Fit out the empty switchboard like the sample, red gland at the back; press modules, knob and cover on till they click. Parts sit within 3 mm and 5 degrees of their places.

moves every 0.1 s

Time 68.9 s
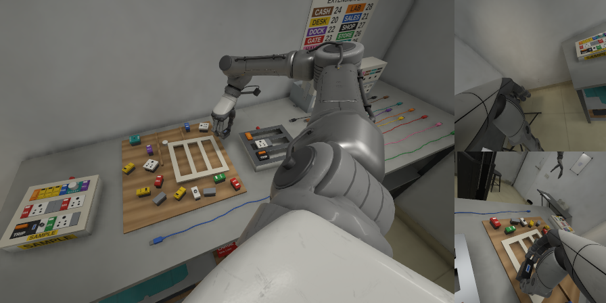C546 R497632406499600501439501421040t514520634i526577635m506577636r489547560e564552371 L342585172500600500580500440104t509510633i525388635m506387635r489387631e429493118 E448546

R551499482499480499500t500512498
R551500482499480499500t500512498
R548501483499480499500t500512498
R546502483499480499500t500512498
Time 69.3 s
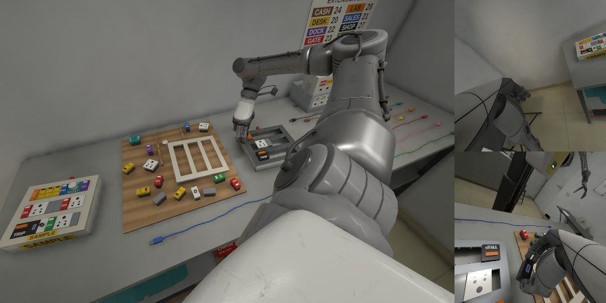C546 R516633400499600501463500407040t514520634i526577635m507577636r489547560e572545367 L342584172500600500580500440104t509510633i525388635m506387635r489387631e429493118 E448546

R543502484500480499500t500512498
R541502485500480499500t500512498
R538503486500480499500t500511498
R533503488499481499500t500511498
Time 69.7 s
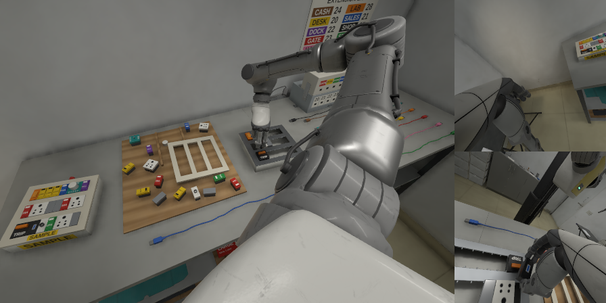C546 R532634394499600501491501400040t514520634i526577635m507577636r489547560e576539364 L342584172500600500580500440104t509510633i525388635m506387635r489387631e429493118 E448546

R528503490500481499500t500512498
R523504491500480499500t500512498
R518504493500481499500t500512498
R512504495500483499500t500512498
